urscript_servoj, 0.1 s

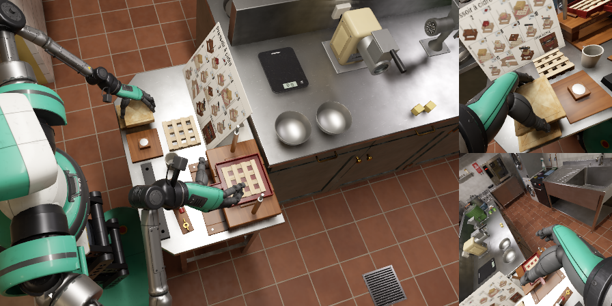R joints 87 54 -53 132 -122 96 -41, 450 -113 536, 55 62 -56, 65 -74 -18, 96, tips 15 -12 123, 21 106 124, 4 106 125, -13 107 122, -28 104 102. L joints 39 103 -91 118 -18 -1 118, 295 386 79, 1 -29 -96, -100 0 -1, 96, tips 15 12 123, 21 -108 123, 4 -108 124, -13 -108 120, -28 -105 101. Torso joints 423. Base. Camera 287 -432 1424, 20 37 -90, 95 -30 9
servoj([1.5126, 0.9445, -0.9197, 2.3007, -2.1373, 1.6740, -0.7193]) # right
rq_move(0) # right
set_thumb([0.015, -0.012, 0.123]) # right
set_index([0.021, 0.106, 0.124]) # right
set_middle([0.004, 0.106, 0.125]) # right
set_ring([-0.013, 0.107, 0.122]) # right
set_little([-0.028, 0.104, 0.102]) # right
servoj([0.6788, 1.7934, -1.5800, 2.0531, -0.3156, -0.0245, 2.0597]) # left
rq_move(0) # left
set_thumb([0.015, 0.012, 0.123]) # left
set_index([0.021, -0.108, 0.123]) # left
set_middle([0.004, -0.108, 0.124]) # left
set_ring([-0.013, -0.108, 0.120]) # left
set_little([-0.028, -0.105, 0.101]) # left
set_torso([0.423])
set_base([0.000, 0.000, 0.0000])

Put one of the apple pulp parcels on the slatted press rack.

servoj([1.5110, 0.9473, -0.9188, 2.3049, -2.1368, 1.6729, -0.7177]) # right
servoj([0.3144, 1.7431, -1.1678, 2.1060, 0.1155, -0.1400, 1.7048]) # left
rq_move(15) # left
set_thumb([0.014, -0.020, 0.126]) # left
set_index([0.021, -0.092, 0.127]) # left
set_middle([0.004, -0.099, 0.126]) # left
set_ring([-0.012, -0.104, 0.122]) # left
set_little([-0.028, -0.105, 0.102]) # left
set_base([0.000, 0.000, 0.0001])
